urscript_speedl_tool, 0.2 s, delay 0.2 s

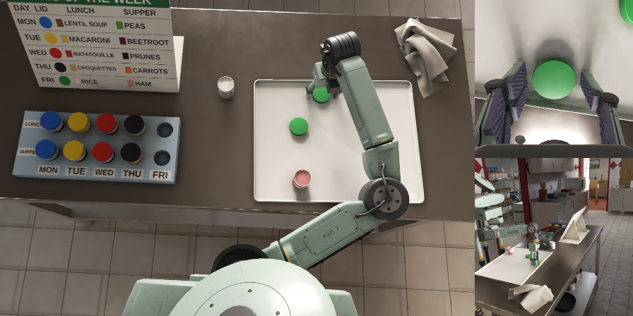R 243 1106 508, 0 100 0, -98 0 -17, 66. Base. Camera 1129, -1 96 27, 100 1 0

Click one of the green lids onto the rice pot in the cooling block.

speedl(in_tool([0.000, 0.000, 0.000, 0.00, 0.00, 0.00]), a=5)
rq_move(170)
set_base([0.000, 0.000, 0.00])
